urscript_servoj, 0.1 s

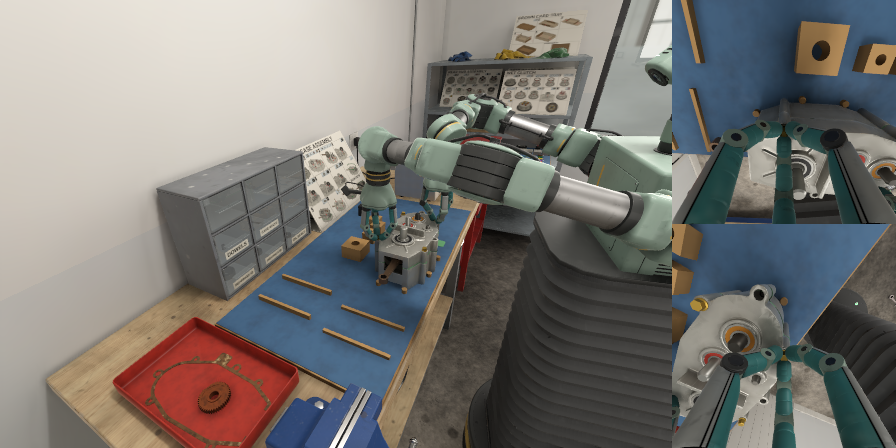R joints 108 25 -97 105 -107 104 56, 459 -76 133, 0 1 -100, -98 18 0, 6, tips 0 -10 147, 9 5 146, -11 6 147. L joints 108 8 -110 60 -98 103 -53, 606 58 132, 0 0 -100, 37 -93 0, 6, tips 0 11 147, 9 -6 146, -10 -6 146. Torso joints 355. Base. Camera 461 789 567, 30 -83 -47, -95 -31 -6
servoj([1.8842, 0.4374, -1.6979, 1.8329, -1.8676, 1.8087, 0.9856]) # right
rq_move(244) # right
set_thumb([0.000, -0.010, 0.147]) # right
set_index([0.009, 0.005, 0.146]) # right
set_middle([-0.011, 0.006, 0.147]) # right
servoj([1.8868, 0.1472, -1.9141, 1.0405, -1.7169, 1.7930, -0.9324]) # left
rq_move(244) # left
set_thumb([0.000, 0.011, 0.147]) # left
set_index([0.009, -0.006, 0.146]) # left
set_middle([-0.010, -0.006, 0.146]) # left
set_torso([0.355])
set_base([0.000, 0.000, 0.0000])

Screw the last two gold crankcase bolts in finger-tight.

servoj([1.8470, 0.4383, -1.6490, 1.8261, -1.9174, 1.8715, 1.5985]) # right
rq_move(255) # right
set_thumb([0.000, -0.005, 0.144]) # right
set_index([0.005, 0.002, 0.144]) # right
set_middle([-0.005, 0.002, 0.143]) # right
servoj([1.8943, 0.1464, -1.9318, 1.0389, -1.6908, 1.7775, -1.5607]) # left
rq_move(255) # left
set_thumb([0.000, 0.006, 0.145]) # left
set_index([0.004, -0.001, 0.143]) # left
set_middle([-0.005, -0.003, 0.143]) # left
set_base([0.000, 0.000, 0.0003])
